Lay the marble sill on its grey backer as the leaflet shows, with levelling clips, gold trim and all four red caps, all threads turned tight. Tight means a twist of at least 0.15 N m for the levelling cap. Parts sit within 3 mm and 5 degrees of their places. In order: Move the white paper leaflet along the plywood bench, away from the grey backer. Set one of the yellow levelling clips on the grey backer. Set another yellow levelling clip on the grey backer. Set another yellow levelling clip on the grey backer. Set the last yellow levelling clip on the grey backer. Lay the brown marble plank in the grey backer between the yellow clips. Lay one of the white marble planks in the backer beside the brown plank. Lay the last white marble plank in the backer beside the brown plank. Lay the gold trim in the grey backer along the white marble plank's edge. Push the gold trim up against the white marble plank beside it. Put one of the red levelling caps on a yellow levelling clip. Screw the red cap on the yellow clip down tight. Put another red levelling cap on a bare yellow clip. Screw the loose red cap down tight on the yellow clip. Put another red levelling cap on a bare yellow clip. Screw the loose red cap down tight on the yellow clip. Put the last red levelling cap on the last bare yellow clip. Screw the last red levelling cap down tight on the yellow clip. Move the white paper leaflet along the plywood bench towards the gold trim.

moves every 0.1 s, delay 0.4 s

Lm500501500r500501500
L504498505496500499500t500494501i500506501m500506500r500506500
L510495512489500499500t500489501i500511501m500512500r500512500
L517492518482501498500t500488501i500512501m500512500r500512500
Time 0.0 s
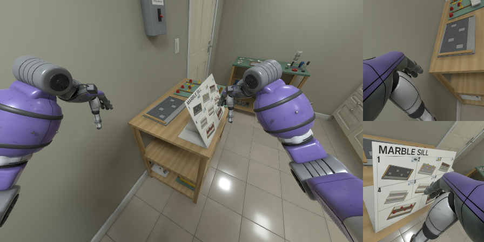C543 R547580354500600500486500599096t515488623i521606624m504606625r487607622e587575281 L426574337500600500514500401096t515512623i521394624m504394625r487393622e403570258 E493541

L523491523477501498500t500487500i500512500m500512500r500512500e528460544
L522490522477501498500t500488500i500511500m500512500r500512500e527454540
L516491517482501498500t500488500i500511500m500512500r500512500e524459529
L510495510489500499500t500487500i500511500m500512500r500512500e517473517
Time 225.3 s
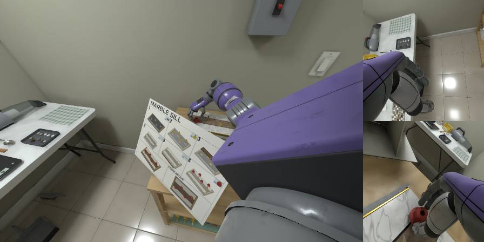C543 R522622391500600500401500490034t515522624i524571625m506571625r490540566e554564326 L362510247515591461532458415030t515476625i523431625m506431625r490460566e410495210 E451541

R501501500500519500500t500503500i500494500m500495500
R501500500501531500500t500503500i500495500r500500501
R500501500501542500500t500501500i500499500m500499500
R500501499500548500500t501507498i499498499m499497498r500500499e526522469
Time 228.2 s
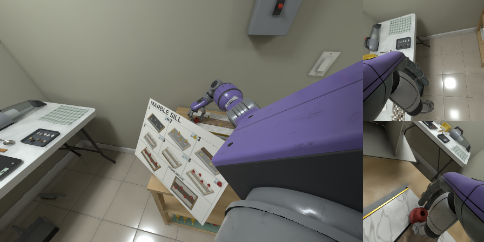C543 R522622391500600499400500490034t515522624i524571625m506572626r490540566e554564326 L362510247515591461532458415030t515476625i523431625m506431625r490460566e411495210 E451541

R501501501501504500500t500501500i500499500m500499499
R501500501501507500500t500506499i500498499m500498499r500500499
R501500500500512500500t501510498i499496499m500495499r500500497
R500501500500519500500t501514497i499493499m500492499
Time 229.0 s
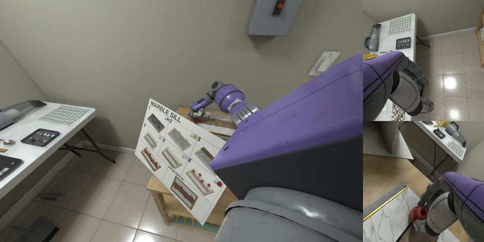C543 R523623391501600501400501501021t515530623i523566625m506566624r490541565e558567323 L362510247515591461532458415030t515476625i523431625m506431625r490460566e411495210 E451541

R500501500501552501500t502511497
R500501501501552500500t503512497r500501497e486526482
R500501501501534500500
hold
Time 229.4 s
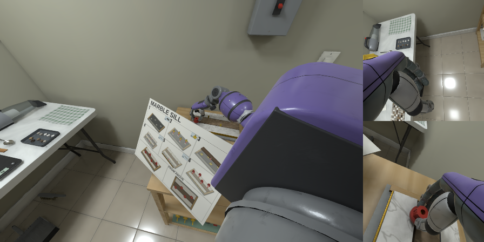C543 R523623391501600500413501549017t515532623i524565625m507563624r490541561e571576312 L362510247515591461532458415030t515476625i523431625m506431625r490460566e411494211 E451541

Ri499494499r500501498
hold
Rt501510497i500495498m500497499
R499500501499498499500t500504499i500498499m500499500r500500501
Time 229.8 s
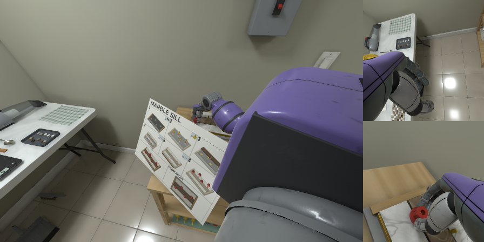C543 R523623391500600501471499596017t515531624i523564625m506562624r490541558e568586304 L362510247515591461532458415030t515476625i523431625m506431625r490460566e411495211 E451541

R499498501499495499500t500499500i500501500m500501500r500499501
R500498501499483500500t500499500i500502500m500501500
R500499501499470500500t500499500i500502500m500502500
R500500500500460500500t500498500i500503500m500503500
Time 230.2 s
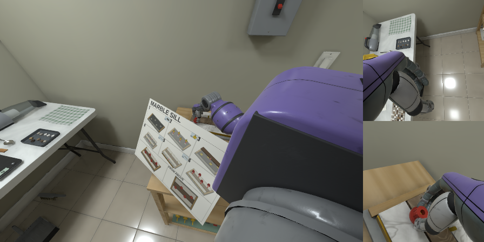C543 R523623391500600501472499596017t515531624i523564626m506562624r490542556e568586304 L362510247515591461532458415030t515476625i523431625m506431625r490460566e410495210 E451541

R500500500500455500500t500495500i500505500m500506500r500500501
R501500500499453501500t500494500i500505500m500506500r500499505e489481524
R501500500499452501500m500505500r500499506
R499500500500456501500t500497500i500502500m500503501r500499506
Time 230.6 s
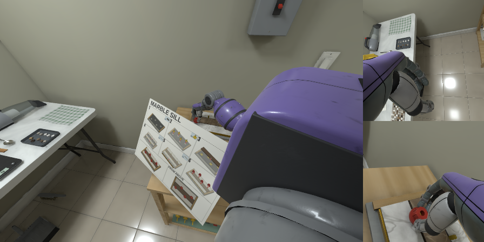C543 R523623391501600499450501586020t515529624i524565625m506563624r490541557e570582307 L362510247515591461532458415030t515476625i523431625m506431625r490460566e410495210 E451541

R500499501501462500500r500500504
R500500500500468500500r500500503
R500499500500481500500
Rm501500500
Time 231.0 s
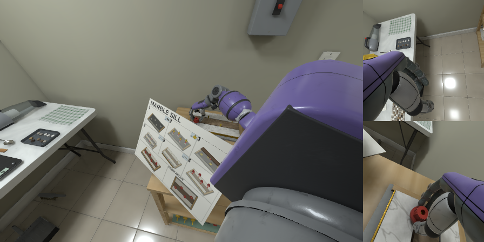C543 R523623391501600499406501534032t515523624i524571625m506570624r490540561e566573316 L362510247515591461532458415030t515476625i523431625m506431625r490460566e410495210 E451541

hold
hold
R500502500500501500500t500503500i500497500m500496500
R500503500500502500500t500508500i500492500m500491500
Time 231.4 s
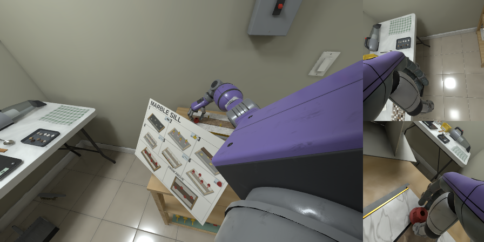C543 R523623391500600500400500490034t515522624i524572625m506572625r490540566e554564326 L362510247515591461532458415030t515476625i523431625m506431625r490460566e411495210 E451541

R500502500500505500500t500503500i500496500m500497500
R500500500500507500500t501505499m500498499r500500499
R501500500500512500500t501508498i499498499m499497498r500500497
R501501500500518500500t501514497i499494499m499493498
